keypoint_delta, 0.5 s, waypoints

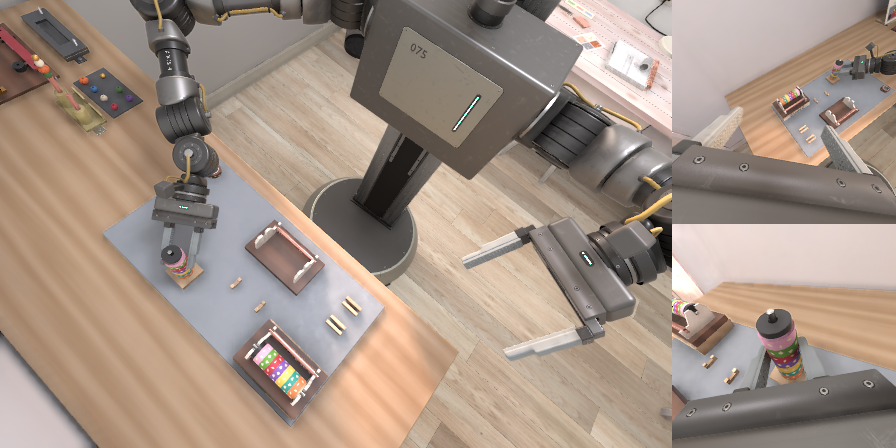R -196 688 214, -10 42 -90, -99 0 11, 38. L 260 373 85, -72 64 -26, -11 27 96, 110. Camera 1566, 16 89 42, 98 -18 0

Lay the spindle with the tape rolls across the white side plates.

R503473499491501501501506504 L500500500
